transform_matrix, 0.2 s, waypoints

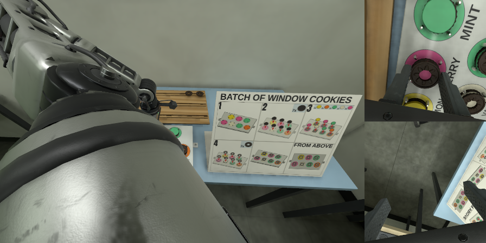R 305 -153 400, 0 0 -100, 0 100 0, 110. L 171 417 37, 0 0 -100, -58 -81 0, 42. Base. Head 57 50. Camera 82 65 499, 35 54 -77, 84 -54 0
right matrix: -1.000 0.000 0.000 0.305 0.000 1.000 0.000 -0.153 0.000 0.000 -1.000 0.400; gripper: 0.110
left matrix: 0.815 -0.580 0.001 0.171 -0.580 -0.815 0.002 0.417 0.000 -0.002 -1.000 0.037; gripper: 0.042
base: 0.000 0.000 0.000
head: 0.996 0.872

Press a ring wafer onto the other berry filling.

right matrix: -1.000 0.000 0.000 0.305 0.000 1.000 0.000 -0.152 0.000 0.000 -1.000 0.400
left matrix: 0.815 -0.580 0.001 0.171 -0.580 -0.815 0.001 0.417 0.000 -0.002 -1.000 0.036; gripper: 0.038
head: 0.994 0.872
